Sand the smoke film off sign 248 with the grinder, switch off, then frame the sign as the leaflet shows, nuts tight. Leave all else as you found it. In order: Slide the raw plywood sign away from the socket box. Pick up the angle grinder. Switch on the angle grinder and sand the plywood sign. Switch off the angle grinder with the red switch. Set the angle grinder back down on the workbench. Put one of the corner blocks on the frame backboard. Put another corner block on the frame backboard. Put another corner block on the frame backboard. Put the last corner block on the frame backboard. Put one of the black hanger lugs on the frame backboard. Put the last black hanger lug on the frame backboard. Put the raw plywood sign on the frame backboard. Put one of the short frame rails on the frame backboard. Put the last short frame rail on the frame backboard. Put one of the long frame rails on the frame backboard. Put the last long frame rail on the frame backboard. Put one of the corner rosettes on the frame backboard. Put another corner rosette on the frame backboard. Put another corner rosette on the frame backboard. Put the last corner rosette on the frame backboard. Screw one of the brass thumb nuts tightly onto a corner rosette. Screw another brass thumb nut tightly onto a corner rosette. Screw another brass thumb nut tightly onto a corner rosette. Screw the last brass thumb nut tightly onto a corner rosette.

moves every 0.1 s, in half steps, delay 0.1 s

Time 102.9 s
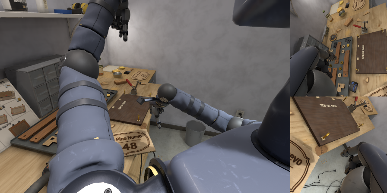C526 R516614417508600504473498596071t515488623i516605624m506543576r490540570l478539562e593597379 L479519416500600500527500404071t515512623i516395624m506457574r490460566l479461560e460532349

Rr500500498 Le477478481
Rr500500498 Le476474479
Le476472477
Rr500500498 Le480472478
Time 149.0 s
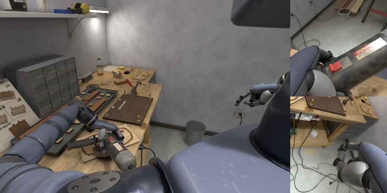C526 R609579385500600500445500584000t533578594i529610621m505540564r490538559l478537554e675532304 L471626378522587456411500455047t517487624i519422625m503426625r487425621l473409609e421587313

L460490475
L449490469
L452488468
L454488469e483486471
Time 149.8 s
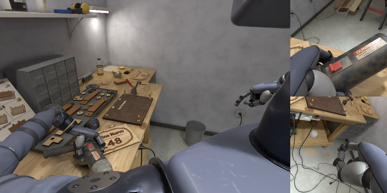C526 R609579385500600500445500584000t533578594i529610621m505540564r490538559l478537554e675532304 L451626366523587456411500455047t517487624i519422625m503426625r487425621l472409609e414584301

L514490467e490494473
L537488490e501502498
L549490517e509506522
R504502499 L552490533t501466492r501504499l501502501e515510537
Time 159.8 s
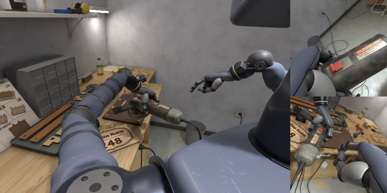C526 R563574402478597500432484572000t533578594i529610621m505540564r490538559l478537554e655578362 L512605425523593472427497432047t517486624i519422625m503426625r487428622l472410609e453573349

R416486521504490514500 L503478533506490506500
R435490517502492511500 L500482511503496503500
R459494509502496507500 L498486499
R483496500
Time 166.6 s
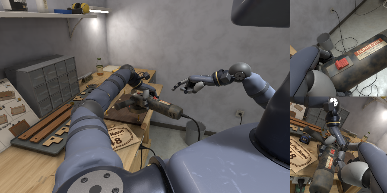C526 R547578408461592507428464559000t533578594i529609622m505540564r490538559l478537554e646588365 L512604432521595477431498427047t518486624i519422625m503426625r487428622l472410609e459569352

hold
hold
hold
hold
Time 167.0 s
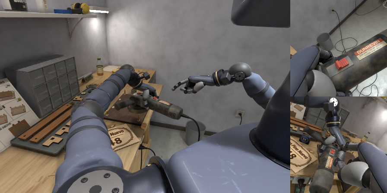C526 R547578408461592507428464559000t533578594i529609622m505540564r490538559l478537554e646588365 L512604432521595477431498427047t518486624i519422625m503426625r487428622l472410609e459569352

hold
hold
hold
hold
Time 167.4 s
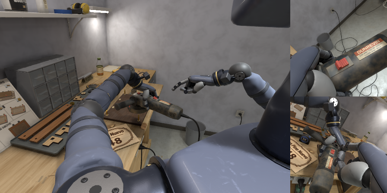C526 R547578408461592507428464559000t533578594i529609622m505540564r490538559l478537554e646588365 L512604432521595477431498427047t518486624i519422625m503426625r487428622l472410609e459569352

hold
R520500490499504497500
R541506485498508493500
R564512480496510488500
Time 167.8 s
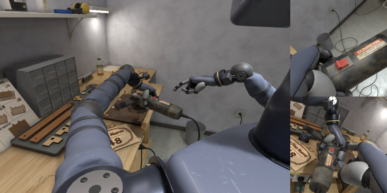C526 R550579408462592508429466561000t533578594i529609622m505540564r490538559l478537554e647587364 L512604432521595477431498427047t518486624i519422625m503426625r487428622l472410609e459569352

R580516477495512485500
R585516475495514483500
R585516475493514483500
R587516475493514483500
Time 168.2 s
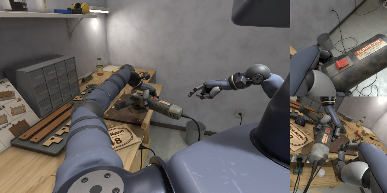C526 R568583404474596507432476569000t533578594i529609622m505540564r490538559l478537554e660581354 L513604432521595477431498427047t518486624i519422625m503426625r487428622l472410609e459569352

R587518475493514483500
R585518475493512483500
R585516475493512483500e539342406 L498484493
R584516477495514483500e515342410 L487484483502498501500
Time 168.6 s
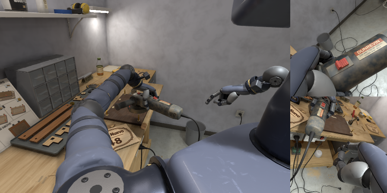C526 R588588399487599504437489577000t533578594i529609622m505540564r490538559l478537554e674561336 L513604432521595477431498427047t518486624i519422625m503426625r487428622l472410609e459569352

R584514479495514483500 L471486467501494503500
R567512479496512486500 L454486450501492503500
R548508485497508490500 L445486438501492503500
R527502490 L441484433501490504500
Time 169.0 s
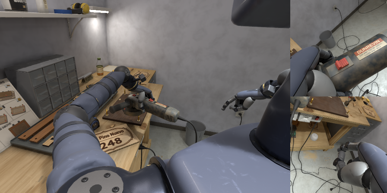C526 R604591396498600501444498583000t533578594i529609622m505540564r490538559l478537554e675534319 L505604424521595479435498424047t518486624i519422625m503426625r487428622l472410609e449571347

L443484433501490504500e424504439
L443484433501490504500e429498437
L443484433501490504500e434494434
L443484433501490504500e439494432
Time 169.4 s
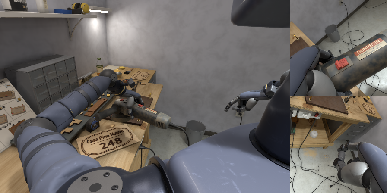C526 R606592395499600500444499583000t533578594i529609622m505540564r490538559l478537554e675532317 L492604410520596482441497419047t518486624i519422625m503426625r487428622l472410609e431574333

L442484435501490503500e444494430
L442486435501490503500e449492427
L442486435501492504500e454486427
L442484435501492504500e459486424
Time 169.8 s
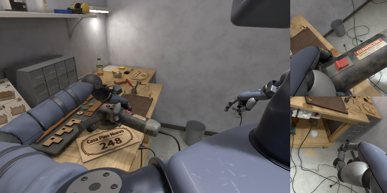C526 R606591395499600500444499583000t533578594i529609622m505540564r490538559l478537554e675532317 L479603396519597486448497415047t518486624i519422625m503426625r487428622l472410609e419573317

L442486435499490504500e464490422
L444486436499490504500e467486419
L445486434501490504500e472478418
L445484434501490504500e477476416
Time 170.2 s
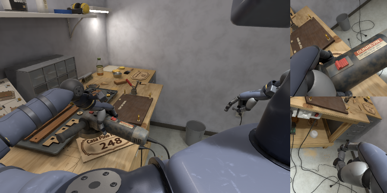C526 R606592395499600500444499583000t533578594i529609622m505540564r490538559l478537554e675532317 L466603382517598488455497411047t518486624i519422625m503426625r487428622l472410609e410571299

L442486435501490504500e481476409
L442486435501490504500e488470413
L444488436501492504500
L450494442501492504500
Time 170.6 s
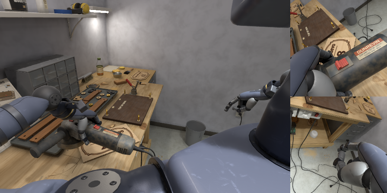C526 R606592395499600500444499583000t533578594i529609622m505540564r490538559l478537554e675532317 L453603368515598491462497408047t518486624i519422625m503426625r487428622l472410609e406565279

L457500449499492504500
L468514459499494502500
L478526471499496502500
L489540483
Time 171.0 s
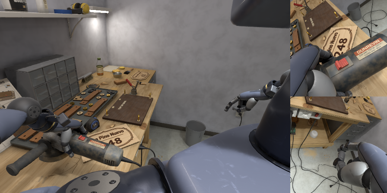C526 R606591395499600500444499583000t533578594i529609622m505540564r490538559l478537554e675532317 L443607358513599492467497406047t518486624i519422625m503426625r487428622l472410609e407560263

L496550492
L499556497
L501556498
R503500497 L503554497
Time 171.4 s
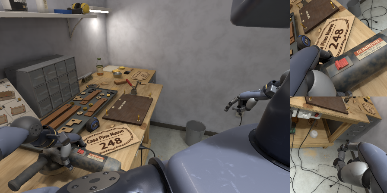C526 R606591395499600500444499583000t533578594i529609622m505540564r490538559l478537554e675532317 L442622356513599492467497406047t518486624i519422625m503426625r487428622l472410609e407560261

L503550497
L503534499
L501516498
L501508498
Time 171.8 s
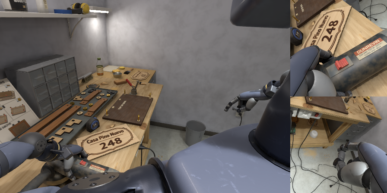C526 R606591395499600500444499583000t533578594i529609622m505540564r490538559l478537554e675532317 L442634356513599492467497406047t518486624i519422625m503426625r487428622l472410609e407563263

L503506497
L503498497
hold
hold
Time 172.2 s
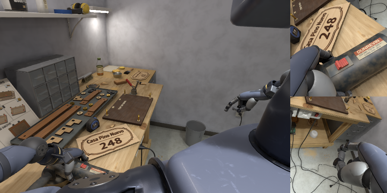C526 R606591395499600500444499583000t533578594i529609622m505540564r490538559l478537554e675532317 L442637356513599492467497406047t518486624i519422625m503426625r487428622l472410609e407564264

hold
L502486501
R504502499 L504486501
L506486502
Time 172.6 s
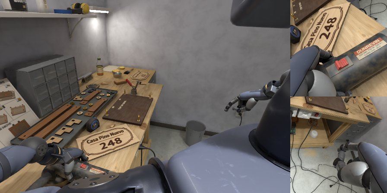C526 R606592395499600500444499583000t533578594i529609622m505540564r490538559l478537554e675532317 L442637356513599492467497406047t518486624i519422625m503426625r487428622l472410609e407564264

hold
hold
hold
hold
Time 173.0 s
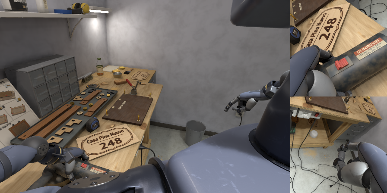C526 R606592395499600500444499583000t533578594i529609622m505540564r490538559l478537554e675532317 L442637356513599492467497406047t518486624i519422625m503426625r487428622l472410609e407565265

hold
Lt500468493i501519497
L503498499t500484498i501509499m500503499r500502500
Lt500501500i499500500m500499500r500499500l500499500
L501496496500500500500t499502500i500498500m500498500r500498500l500498499
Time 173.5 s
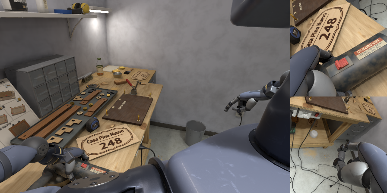C526 R606592395499600500444499583000t533578594i529609622m505540564r490538559l478537554e675532317 L442637357513599492467497406047t519486624i520421625m503426625r487429622l472410609e407565265

Lt499502500i500498500m500497500r500497500l500497499
Lt500503500i500497500m500497500r500496500l500497499
Lt499507500i501492500m500489500r500489500l500493497
Lt498515500i501484500m501481500r500479499l500489494
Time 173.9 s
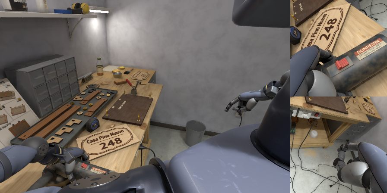C526 R607592395499600500444499583000t533578594i529609622m505540564r490538559l478537554e675532317 L443637357513599493467497406054t518490624i519418625m503423626r487425622l472407608e407565265

Lt498517500i502478499m501476500r500473499
Lt498516498m501480499r500481499
Lm500489499r500491500
Lr500495500
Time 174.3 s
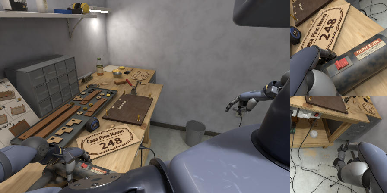C526 R607592395499600500444499583000t533578594i529609622m505540564r490538559l478537554e675532317 L443637356513599492467497406096t516510624i521395624m504396625r487397621l473399604e407565264

hold
hold
hold
hold
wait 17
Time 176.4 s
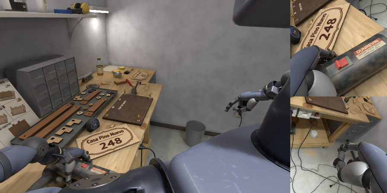C526 R607592395499600500444499583000t533578594i529609622m505540564r490538559l478537554e675532317 L443637356513599492467497406096t515512623i521394624m504394625r487393622l473398603e407565264

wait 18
L500488500
L500468500
L500444500
L500426500
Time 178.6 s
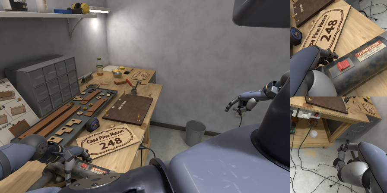C526 R607592395499600500444499583000t533578594i529609622m505540564r490538559l478537554e675532317 L443632356513599492467497406096t515512623i521394624m504394625r487393622l473397603e407563263

L502414501
L501412503
L499424502
L500442500
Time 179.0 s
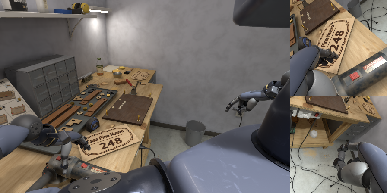C526 R607592395499600500444499583000t533578594i529609622m505540564r490538559l478537554e675532317 L443615356513599493467497406096t515512623i521394624m504394625r487393622l473397603e407560261

L500464500
hold
hold
hold
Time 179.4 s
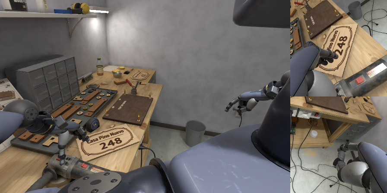C526 R607592395499600500444499583000t533578594i529609622m505540564r490538559l478537554e675532317 L443607356513599493467497406096t515512623i521394624m504394625r487393622l473397603e407559261

hold
hold
L497502501
L497504501
hold
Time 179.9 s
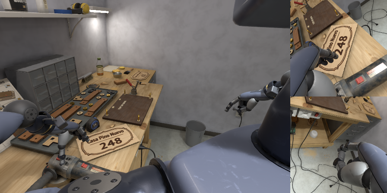C526 R607592395499600500444499583000t533578594i529609622m505540564r490538559l478537554e675532317 L442607357513599492467497406096t515512623i521394624m504394625r487393622l472397603e407559261

hold
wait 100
R500498500 L500498500
R500492500e499492502 L500492500e500490500
R500480500e499480502 L500480500e500478500
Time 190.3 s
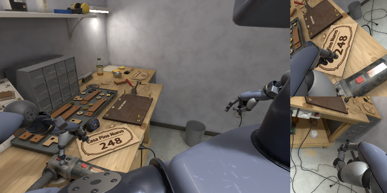C526 R607591395499600500444499583000t533578594i529609622m505540564r490538559l478537554e675532317 L442607357513599492467497406096t515512623i521394624m504394625r487393622l472397603e407559261

R500470500e499468502 L500470500e500468500
R500462500e500460500 L501462498e500460500
R500454500e500456500 L500454500e500456500
R500446500e501456498 L500446500e500456500
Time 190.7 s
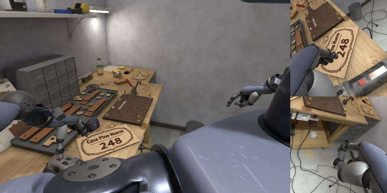C526 R607584395499600500444499583000t533578594i529609622m505540564r490538559l478537554e675526317 L442600357513599492467497406096t515512623i521394624m504394625r487393622l472397603e407552261

R500448500e501458498 L500448500e500456500
R500456500e500458500 L500456500e500458500
R500460500e500458500 L500460500e500458500
R500458500e500458500 L500460500e500458500
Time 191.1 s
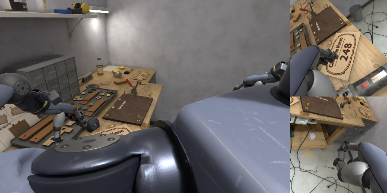C526 R607573395499600500444499583000t533578594i529609622m505540564r490538559l478537554e675516317 L442589357513599492467497406096t515512623i521394624m504394625r487393622l472397603e407542261

R500458500e500458500 L500458500e500458500
R500458500e500458500 L500458500e500458500
R501458498e500458500 L500456500e500458500
R501458498e500456500 L500458500e500458500
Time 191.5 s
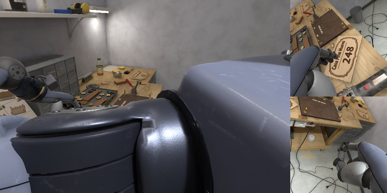C526 R607563395499600500444499583000t533578594i529609622m505540564r490538559l478537554e675507317 L442579357513599492467497406096t515512623i521394624m504394625r487393622l472397603e407533261

R500456500e500456500 L500458500e500456500
R500456500e499456502 L500456500e500456500
R500456500e500456500 L500454500e500456500
R500456500e500456500 L501456498e500456500
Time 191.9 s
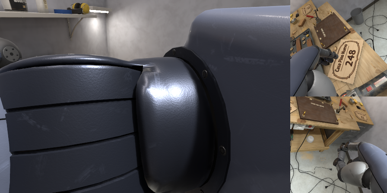C526 R607554395499600500444499583000t533578594i529609622m505540564r490538559l478537554e675497317 L442569357513599492467497406096t515512623i521394624m504394625r487393622l472397603e407523261

R500456500e500456500 L500456500e500456500
R500460500e499456502 L500460500e500456500
R500468500e499456502 L500466500e500456500
R500478500e499466502 L500476500e500466500
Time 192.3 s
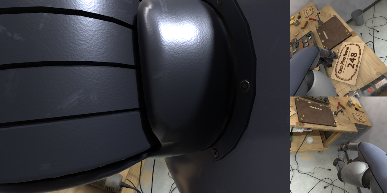C526 R607544395499600500444499583000t533578594i529609622m505540564r490538559l478537554e675487317 L442560357513599492467497406096t515512623i521394624m504394625r487393622l472397603e407513261

R500488500 L500488500e500482500
hold
R500498500
hold
hold
